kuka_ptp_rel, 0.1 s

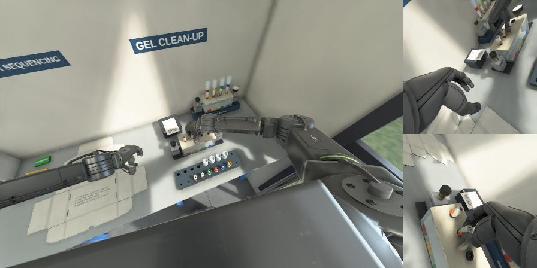R joints 54 35 -85 94 35 -44 35, 520 -65 923, 5 -3 -100, 78 62 2, 8, tips 11 26 104, 20 46 104, 6 47 104, -8 36 47, -18 35 43. L joints 74 65 -111 129 22 -51 73, 414 196 983, 1 1 -100, -95 31 -1, 34, tips 13 -16 104, 20 -62 105, 5 -62 105, -9 -34 55, -18 -33 50. Torso joints 873. Base. Head -14 56. Camera 118 -17 1531, 54 -13 -83, -24 -97 0

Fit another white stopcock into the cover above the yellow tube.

R: PTP_REL {A1 -0.02, A2 0.05, A3 0.03, A4 0.13, A5 -0.07, A6 -0.07, A7 0.06}
R: GRIP(0.0)
L: PTP_REL {A1 0.01, A2 0.05, A3 0.00, A4 0.10, A5 -0.04, A6 -0.05, A7 0.02}
L: GRIP(33.8)
